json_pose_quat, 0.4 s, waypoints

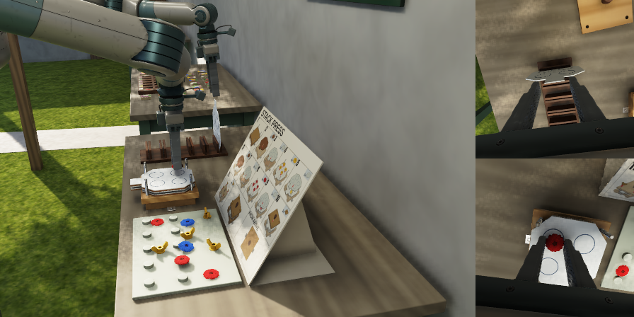R 520 96 93, 0 0 -100, 3 -100 0, 33. L 689 396 228, 8 0 -100, 0 -100 0, 52. Base. Camera 451 -1146 596, 19 91 -37, 98 -21 -2
{"right": {"position": [0.520, 0.096, 0.093], "rotation": [0.000, -1.000, -0.013, 0.001], "gripper": 0.033}, "left": {"position": [0.689, 0.396, 0.228], "rotation": [0.000, -0.999, 0.001, -0.042], "gripper": 0.052}, "base": [0.000, 0.000, 0.000]}

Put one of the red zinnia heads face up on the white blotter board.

{"right": {"position": [0.520, 0.097, 0.072], "rotation": [0.001, -1.000, -0.013, -0.001], "gripper": 0.031}}
